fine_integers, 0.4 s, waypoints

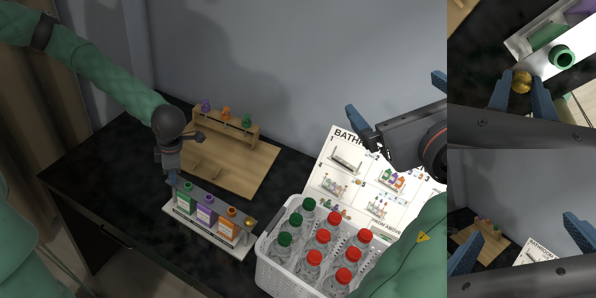R 582 -511 630, 71 67 -21, 68 -59 43, 110. L 535 -65 137, 0 0 -100, -64 -76 0, 27. Base. Camera 129 -574 896, 55 44 -71, 66 -75 5
58190,-51060,62965,-18978,-13171,-18430,11000,53531,-6549,13742,-29467,10757,-13,2652,0,0,0

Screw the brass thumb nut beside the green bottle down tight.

58196,-51062,62963,-18973,-13187,-18430,11000,53595,-6585,13985,-29440,10842,-12,4053,2,-2,-3
